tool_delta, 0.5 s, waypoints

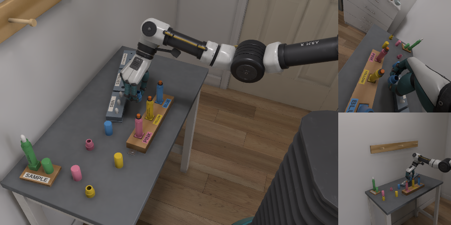R -70 727 799, 0 100 0, -59 0 -81, 20, tips 15 27 124, 24 61 126, 7 63 125, -10 42 57, -21 42 51. Base. Camera 833, 4 71 71, 100 -5 0

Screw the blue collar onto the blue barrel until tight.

R516440456500500499485t502509498i498493498m500498499r500501499l500500500 B500500500
